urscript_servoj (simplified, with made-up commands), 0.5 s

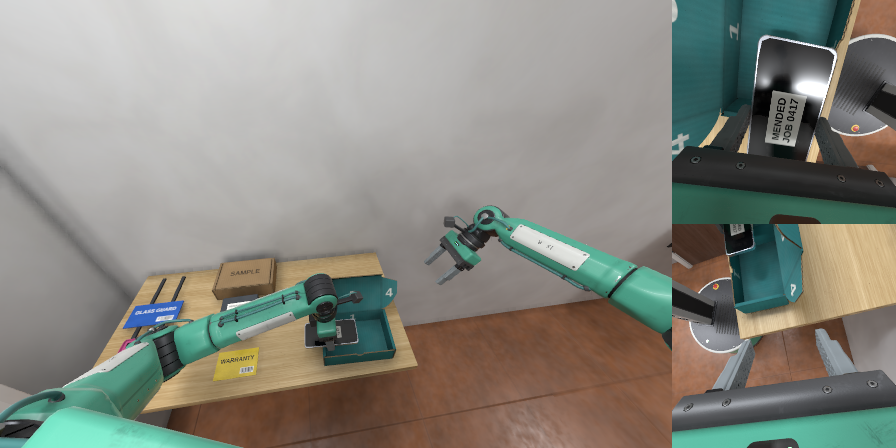R joints 74 43 -84 77 -65 76 -76, 639 -206 240, -22 53 -82, 96 26 -9, 72. L joints 34 29 -60 111 44 -96 169, 462 87 108, 3 -9 -100, -96 -27 -1, 74. Torso joints 794. Base. Head 10 39. Camera 141 14 795, 76 13 -63, 17 -99 0
right: servoj([1.2867, 0.7424, -1.4726, 1.3399, -1.1420, 1.3329, -1.3222])
right: rq_move(89)
left: servoj([0.5896, 0.5043, -1.0510, 1.9326, 0.7722, -1.6684, 2.9559])
left: rq_move(84)
set_torso([0.794])
set_base([0.000, 0.000, 0.0000])
set_head([0.1678, 0.6814])

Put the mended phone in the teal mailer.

right: servoj([1.2868, 0.7430, -1.4729, 1.3439, -1.1431, 1.3310, -1.3193])
left: servoj([0.6596, 0.3051, -1.0933, 1.7572, 0.7346, -1.6876, 2.9714])
left: rq_move(93)
set_base([0.000, 0.000, 0.0003])
set_head([0.1685, 0.6827])
